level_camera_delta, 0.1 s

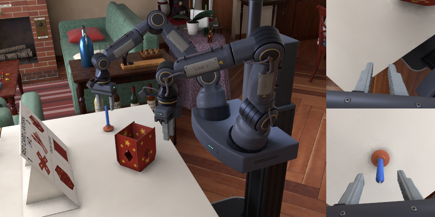R -292 766 1558, 0 100 0, -90 1 43, 57. L -1 651 1095, 0 100 0, 44 0 90, 26. Base. Camera 893, -1 45 89, 100 3 0

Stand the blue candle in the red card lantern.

R500530499500500500477 L501500500 B500500500
